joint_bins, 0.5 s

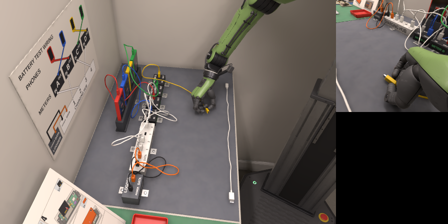R joints -47 40 58 35 81, 97 -460 -1, 24 42 -88, 87 -50 0, 3, tips 17 31 107, 18 62 108, 6 37 94, -10 40 66. Torso joints 896. Base. Camera 838 -174 824, -58 -37 -73, -54 84 0

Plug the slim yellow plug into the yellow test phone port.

127 128 129 129 127 7 128 128 128 128 128 128 127 126 128 128 128 128 128 128 128 128
